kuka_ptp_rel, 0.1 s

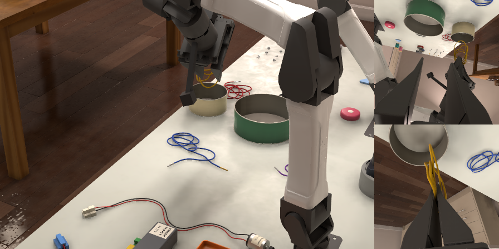R joints 22 37 47 77 80 -26, 481 -119 151, 22 27 -94, -77 64 1, 2. L joints 13 5 76 85 47 -67, 348 146 246, 3 -71 -70, 100 7 -2, 35. Camera -152 1158 785, 41 -76 -50, -88 -48 1

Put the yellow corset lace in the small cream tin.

R: PTP_REL {A1 0.00, A2 0.62, A3 0.93, A4 0.01, A5 0.44, A6 0.04}
R: GRIP(0.0)
